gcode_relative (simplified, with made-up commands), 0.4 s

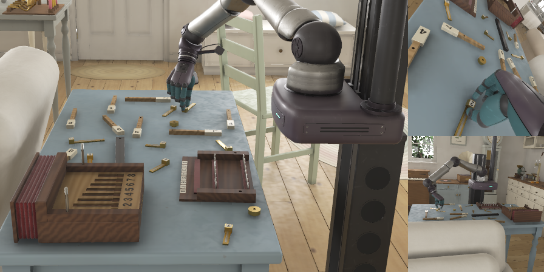R 364 -467 804, -1 -4 -100, 38 93 -4, 10, tips 15 29 124, 15 64 125, 6 43 75, -10 41 66, -22 39 60. Base. Camera 397 1419 1431, -5 -93 -36, -100 4 2

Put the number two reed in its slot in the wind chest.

G91 G1 X0.0 Y-0.1 Z-3.1 A0.0 B0.0 C0.0 S0.2
M100 (thumb) 0.0 8.0 -0.2
M100 (index) 0.8 -7.3 -0.3
M100 (middle) 0.1 0.1 -1.3
M100 (little) 0.7 0.0 -0.1
